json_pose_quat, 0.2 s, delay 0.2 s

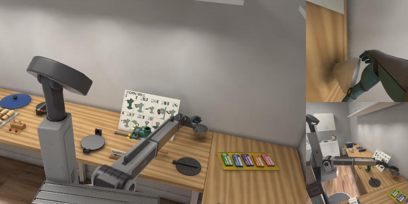R 886 -419 89, 0 -81 -59, 100 0 0, 93, tips 15 -23 115, 21 115 112, 4 115 117, -12 115 114, -29 108 94. Base. Camera -830 -231 1285, 86 8 -51, 12 -99 5
{"arm": {"position": [0.886, -0.419, 0.089], "rotation": [0.322, 0.630, 0.629, -0.322], "gripper": 0.093, "thumb": [0.015, -0.023, 0.115], "index": [0.021, 0.115, 0.112], "middle": [0.004, 0.115, 0.117], "ring": [-0.012, 0.115, 0.114], "little": [-0.029, 0.108, 0.094]}, "base": [0.000, 0.000, 0.000]}

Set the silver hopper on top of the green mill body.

{"arm": {"position": [0.886, -0.427, 0.083], "rotation": [0.322, 0.629, 0.630, -0.322], "thumb": [0.015, -0.012, 0.121], "index": [0.021, 0.109, 0.115], "middle": [0.004, 0.103, 0.123], "ring": [-0.012, 0.105, 0.120], "little": [-0.029, 0.101, 0.099]}}
